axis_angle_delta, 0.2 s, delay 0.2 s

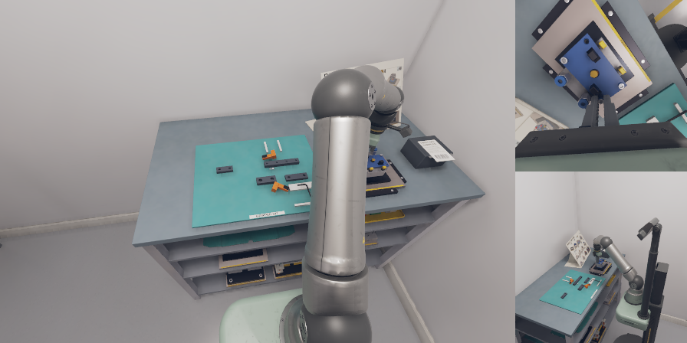R 516 -318 101, 0 0 -100, -82 57 0, 9. Base. Head -9 49. Camera 10 138 660, 65 -10 -75, -15 -99 0

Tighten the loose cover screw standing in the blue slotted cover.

position: 0.0 -0.1 -0.1; rotation: 0.00 0.00 -1.00 8.3; gripper: 0.0
base: 0.0 0.0 0.0
head: -0.1 -0.1
